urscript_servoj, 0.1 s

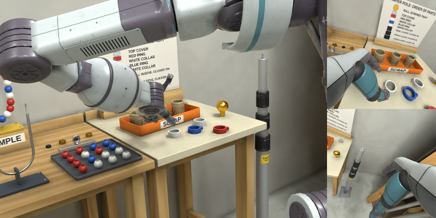R joints 7 106 9 134 70 -56 58, 539 -364 1167, 0 0 -100, 100 0 0, 119, tips 21 -14 152, 30 130 154, 6 130 155. L joints 66 78 -90 126 -8 -45 152, 581 299 901, 44 -56 -70, -78 -63 1, 41, tips 22 -16 153, 22 -100 155, 9 -54 93. Torso joints 526. Camera -815 522 1367, 95 -15 -29, -18 -98 -7
servoj([0.1165, 1.8466, 0.1642, 2.3384, 1.2196, -0.9701, 1.0128]) # right
rq_move(0) # right
set_thumb([0.021, -0.014, 0.152]) # right
set_index([0.030, 0.130, 0.154]) # right
set_middle([0.006, 0.130, 0.155]) # right
servoj([1.1560, 1.3533, -1.5795, 2.2062, -0.1376, -0.7881, 2.6559]) # left
rq_move(168) # left
set_thumb([0.022, -0.016, 0.153]) # left
set_index([0.022, -0.100, 0.155]) # left
set_middle([0.009, -0.054, 0.093]) # left
set_torso([0.526])

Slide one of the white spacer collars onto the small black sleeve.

servoj([0.1223, 1.8444, 0.1626, 2.3389, 1.2213, -0.9722, 1.0107]) # right
servoj([1.1472, 1.2898, -1.5911, 2.1595, -0.1668, -0.8084, 2.6765]) # left
rq_move(167) # left
set_thumb([0.022, -0.015, 0.153]) # left
set_index([0.021, -0.100, 0.155]) # left
